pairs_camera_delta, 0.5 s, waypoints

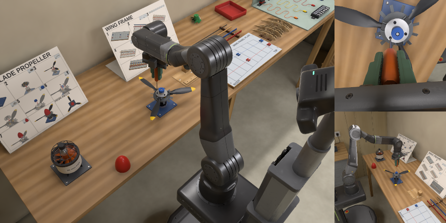R -47 -158 1303, -1 67 75, 90 32 -28, 20. Base. Camera 1068, 0 -67 -75

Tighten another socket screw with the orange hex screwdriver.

position x=+0 y=+4 z=+6 rotation rx=+0.3 ry=-16.1 rz=-18.2 grip=-20
